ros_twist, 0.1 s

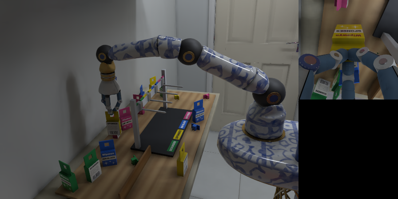R 675 134 196, 4 1 -100, -97 24 -4, 1, tips 0 -8 146, 6 3 146, -9 5 147. Base. Camera 147 926 673, 36 -83 -42, -93 -37 -7

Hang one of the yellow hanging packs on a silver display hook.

twist: {linear: {x: 0.000, y: 0.000, z: 0.000}, angular: {x: 0.00, y: 0.00, z: 0.00}}
gripper: {position: 0.000}
thumb: {thumb_x: 0.000, thumb_y: 0.000, thumb_z: 0.000}
index: {index_x: 0.000, index_y: 0.000, index_z: 0.000}
middle: {middle_x: 0.000, middle_y: 0.000, middle_z: 0.000}
cmd_vel: {linear: {x: 0.000, y: 0.000}, angular: {z: 0.00}}
